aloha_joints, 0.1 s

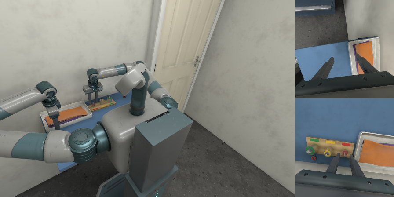R joints 98 17 -95 101 -94 84 -96, 609 -6 864, 17 0 -98, 0 100 0, 39. L joints 97 61 -82 137 92 -94 -14, 461 285 911, 17 0 -99, 99 1 17, 90. Torso joints 575. Base. Camera -339 334 1620, 59 -57 -57, -62 -77 14
[1.686, 1.071, -1.438, 2.386, 1.607, -1.647, -0.252, 0.70, 1.704, 0.303, -1.664, 1.758, -1.635, 1.473, -1.681, 0.30, 0.575, 0.000, 0.000, 0.000]

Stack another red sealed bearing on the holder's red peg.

[1.686, 1.071, -1.438, 2.386, 1.607, -1.647, -0.251, 0.70, 1.732, 0.310, -1.643, 1.756, -1.601, 1.497, -1.693, 0.30, 0.575, 0.000, 0.000, 0.000]
